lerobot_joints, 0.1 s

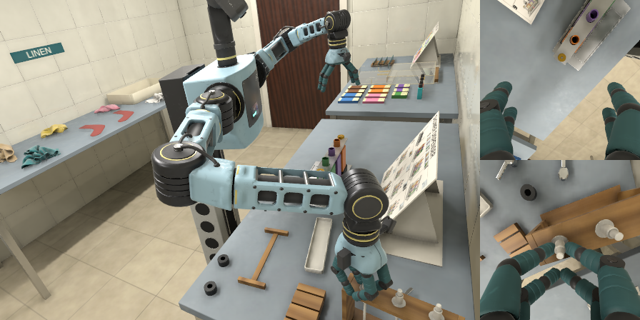R joints 83 89 -94 99 -92 79 -127, 402 -485 159, 0 0 -100, 74 -67 0, 8, tips 18 -12 130, 19 12 130, -19 7 128, -19 -7 128. L joints 121 72 -100 122 -72 102 -108, 378 277 348, 0 0 -100, -93 -36 0, 112, tips 19 66 131, 19 -67 131, -19 -66 131, -19 66 131. Torso joints 758. Base. Camera 365 -917 686, -30 84 -46, 95 25 -17
{"right_j1.pos": 82.6, "right_j2.pos": 89.3, "right_j3.pos": -93.9, "right_j4.pos": 99.3, "right_j5.pos": -91.9, "right_j6.pos": 78.7, "right_j7.pos": -127.5, "right_grip.pos": 7, "right_thumb_x.pos": 18.2, "right_thumb_y.pos": -12.0, "right_thumb_z.pos": 130.2, "right_index_x.pos": 18.6, "right_index_y.pos": 12.5, "right_index_z.pos": 130.4, "right_middle_x.pos": -18.6, "right_middle_y.pos": 7.1, "right_middle_z.pos": 128.4, "right_ring_x.pos": -18.6, "right_ring_y.pos": -6.9, "right_ring_z.pos": 128.3, "left_j1.pos": 120.6, "left_j2.pos": 72.3, "left_j3.pos": -99.5, "left_j4.pos": 121.9, "left_j5.pos": -71.9, "left_j6.pos": 101.8, "left_j7.pos": -108.3, "left_grip.pos": 100, "left_thumb_x.pos": 18.6, "left_thumb_y.pos": 66.2, "left_thumb_z.pos": 131.1, "left_index_x.pos": 18.6, "left_index_y.pos": -66.6, "left_index_z.pos": 130.6, "left_middle_x.pos": -18.6, "left_middle_y.pos": -65.9, "left_middle_z.pos": 130.7, "left_ring_x.pos": -18.6, "left_ring_y.pos": 65.8, "left_ring_z.pos": 131.0, "t1.pos": 758.0, "forward.pos": 0.0, "left.pos": 0.0, "turn_left.pos": 0.0}

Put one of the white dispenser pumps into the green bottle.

{"right_j1.pos": 82.7, "right_j2.pos": 89.3, "right_j3.pos": -93.9, "right_j4.pos": 99.3, "right_j5.pos": -91.9, "right_j6.pos": 78.7, "right_j7.pos": -127.5, "right_grip.pos": 0, "right_thumb_x.pos": 18.2, "right_thumb_y.pos": -2.6, "right_thumb_z.pos": 126.5, "right_index_x.pos": 18.6, "right_index_y.pos": -2.9, "right_index_z.pos": 123.8, "right_middle_x.pos": -18.6, "right_middle_y.pos": -1.4, "right_middle_z.pos": 123.8, "right_ring_x.pos": -18.6, "right_ring_y.pos": 1.6, "right_ring_z.pos": 123.8, "left_j1.pos": 120.6, "left_j2.pos": 72.3, "left_j3.pos": -99.5, "left_j4.pos": 122.0, "left_j5.pos": -71.9, "left_j6.pos": 101.8, "left_j7.pos": -108.3, "left_grip.pos": 100, "left_thumb_x.pos": 18.6, "left_thumb_y.pos": 66.2, "left_thumb_z.pos": 130.7, "left_index_x.pos": 18.6, "left_index_y.pos": -66.5, "left_index_z.pos": 130.6, "left_middle_x.pos": -18.6, "left_middle_y.pos": -65.8, "left_middle_z.pos": 130.8, "left_ring_x.pos": -18.6, "left_ring_y.pos": 65.1, "left_ring_z.pos": 131.3, "t1.pos": 758.0, "forward.pos": 0.2, "left.pos": -0.1, "turn_left.pos": 0.0}
